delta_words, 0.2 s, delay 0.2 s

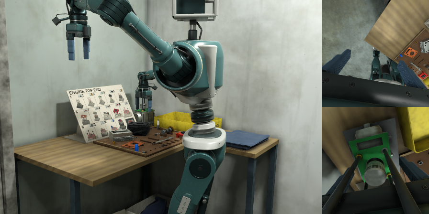R -107 403 2163, 0 100 0, 69 0 -72, 106. L -312 47 1325, 0 100 0, 24 0 97, 110. Base. Camera 1330, 0 18 98, 100 -2 0

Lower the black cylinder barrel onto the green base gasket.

R up 12 tipaway 0 close 1 B500500500
